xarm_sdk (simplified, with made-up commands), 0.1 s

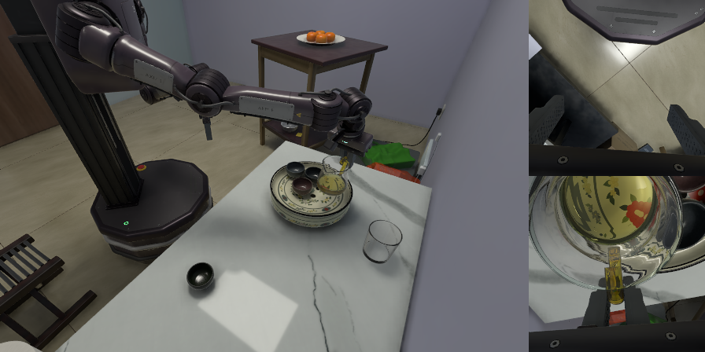R 711 -397 152, 21 15 -97, -59 81 0, 13. L 304 -44 123, 0 0 -100, 0 100 0, 110. Camera 343 -941 609, 15 75 -64, 98 -21 -1
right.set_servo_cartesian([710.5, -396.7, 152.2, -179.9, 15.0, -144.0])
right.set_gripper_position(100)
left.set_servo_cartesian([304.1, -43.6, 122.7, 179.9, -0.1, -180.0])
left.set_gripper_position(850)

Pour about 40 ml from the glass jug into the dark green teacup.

right.set_servo_cartesian([710.4, -395.7, 153.5, -179.9, 14.8, -144.0])
right.set_gripper_position(0)
left.set_servo_cartesian([304.0, -43.5, 122.6, 180.0, 0.0, -180.0])
